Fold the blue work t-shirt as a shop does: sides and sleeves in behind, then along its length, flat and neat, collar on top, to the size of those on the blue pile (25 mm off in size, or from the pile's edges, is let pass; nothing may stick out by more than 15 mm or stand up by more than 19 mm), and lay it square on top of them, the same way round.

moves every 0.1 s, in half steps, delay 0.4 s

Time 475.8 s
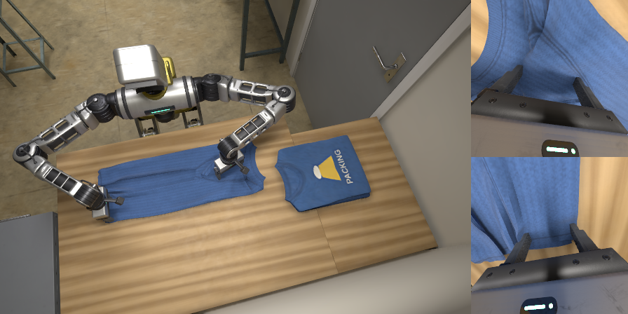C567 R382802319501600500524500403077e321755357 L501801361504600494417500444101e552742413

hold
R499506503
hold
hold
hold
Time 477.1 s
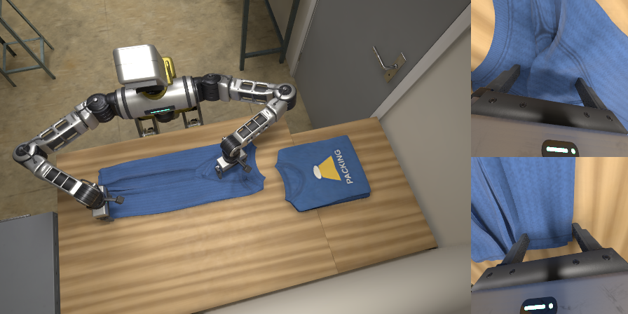C567 R382802320500600500523500403086e321755357 L503801362503600494417499444110e553743416

R504504483
R505504482
R505506482
R504506483
R503504481
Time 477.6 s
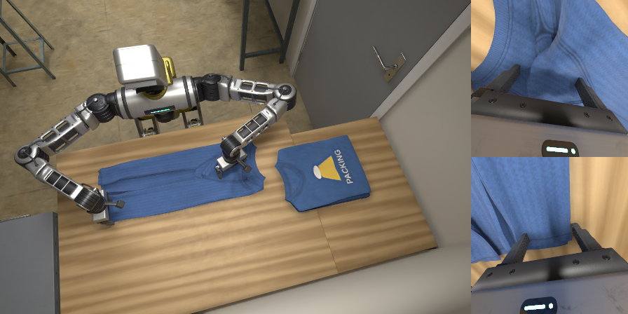C567 R383802316500600500523500403085e323755355 L503801362503600494417499444110e553743416

R504504483
R503504488
hold
hold
hold
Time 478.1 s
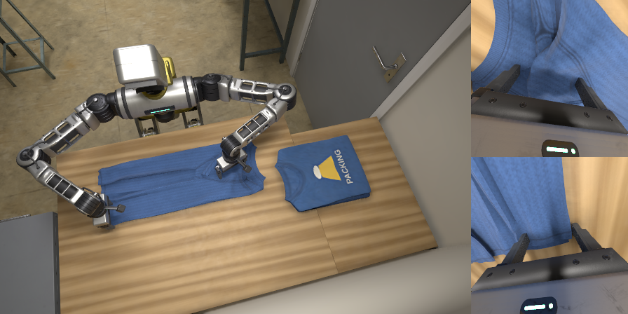C567 R383802312500600501523501403085e325755353 L503801362503600494417499444110e553743416

hold
L500494500
L501488502
L502486499
L500482500
L500480500
L499480498
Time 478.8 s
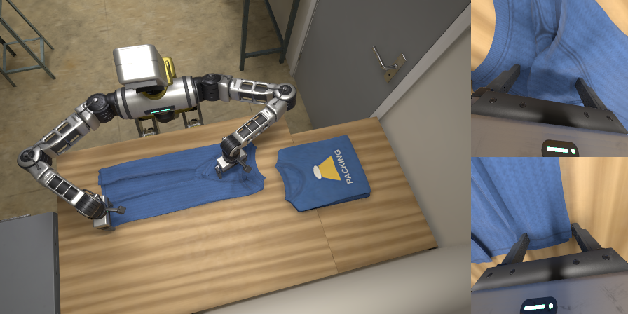C567 R384802311500600501524501403085e326755352 L503801362503600494417499444110e553743416

L499482498
L500484500
L500488500
L501492497500500500494
L503496492503506501500
